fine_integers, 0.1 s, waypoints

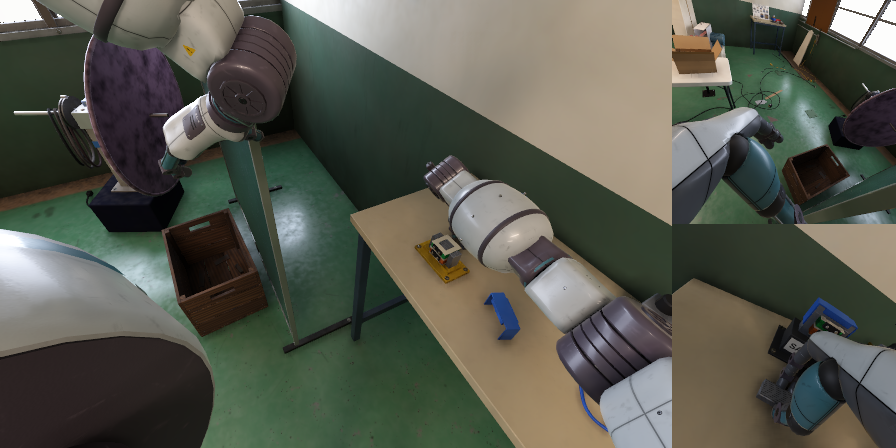R 828 81 20, 1 0 -100, 64 -77 0, 22, tips 21 36 153, 30 77 154, 6 78 154. L 402 496 375, 53 39 -75, 76 -61 23, 119, tips 21 13 152, 30 -130 154, 6 -130 154. Base. Camera 114 45 685, 58 39 -72, 56 -83 0
82765,8066,1996,-29521,-10683,-138,2171,2128,3557,15267,3045,7715,15425,650,7820,15420,40176,49572,37544,-25096,-13418,-10681,11900,2135,1349,15194,2993,-12956,15361,578,-13007,15449,0,0,0

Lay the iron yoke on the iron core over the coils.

82710,8029,4269,-29453,-10796,31,686,2587,6996,13943,2944,5461,14591,681,6662,14985,40231,49582,37557,-25094,-13411,-10682,11900,2134,1347,15195,2993,-12955,15362,578,-13005,15449,25,-19,8
